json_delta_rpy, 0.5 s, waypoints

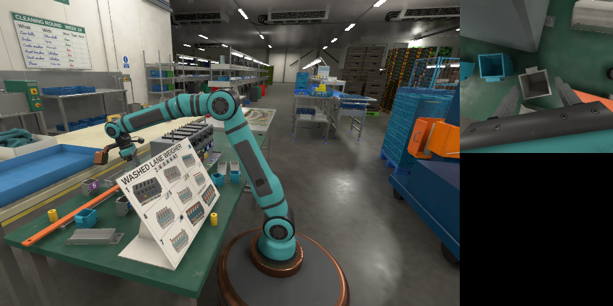R 422 648 56, -1 -31 -95, -100 4 0, 71. Base. Camera -708 437 531, 91 -23 -34, -24 -97 2

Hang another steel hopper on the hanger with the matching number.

{"arm": {"position": {"x": 0.3, "y": 0.8, "z": 16.5}, "rotation": {"roll": -0.1, "pitch": 0.1, "yaw": -1.0}, "grip": 0.36}, "base": {"forward": 0.0, "left": -0.1, "turn_left": 0.0}}
